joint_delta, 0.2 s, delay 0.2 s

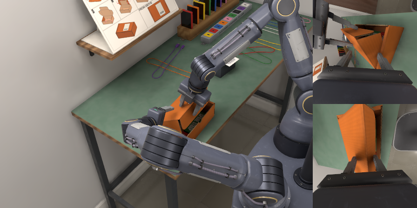R joints -20 33 20 105 -48 53 -23, 442 -7 135, 28 0 -96, -96 0 -28, 52. L joints 28 41 29 98 29 50 -24, 484 74 121, 2 -87 -50, 0 50 -87, 78. Torso joints 512. Base. Camera -90 802 1054, 48 -56 -68, -80 -59 -8

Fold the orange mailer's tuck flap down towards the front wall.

R395493403633255381782499 L499504496501496496500502 B500500500
